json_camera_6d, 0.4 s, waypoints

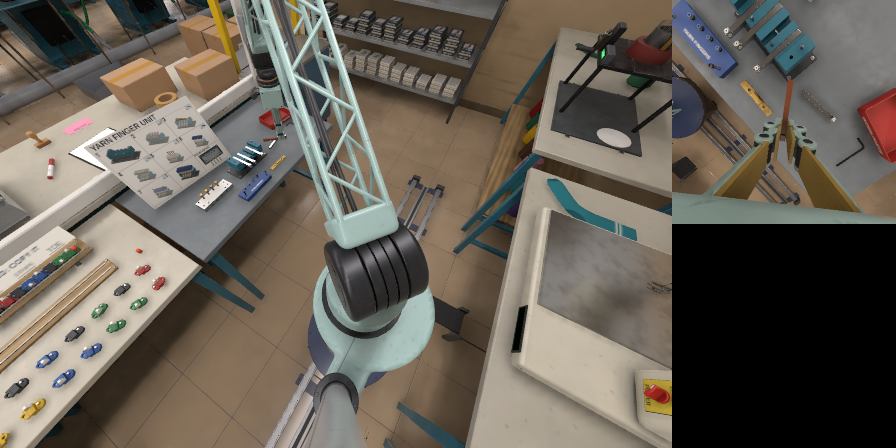R -266 -433 1105, -1 53 85, -21 -83 51, 9. Base. Camera 1653, 0 -51 -86
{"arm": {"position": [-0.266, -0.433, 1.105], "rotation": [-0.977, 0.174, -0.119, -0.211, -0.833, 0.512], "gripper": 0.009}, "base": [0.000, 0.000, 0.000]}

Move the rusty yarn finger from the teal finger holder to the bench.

{"arm": {"position": [-0.231, -0.430, 1.174], "rotation": [-0.877, 0.413, -0.245, -0.480, -0.757, 0.444], "gripper": 0.000}, "base": [0.000, 0.000, 0.000]}
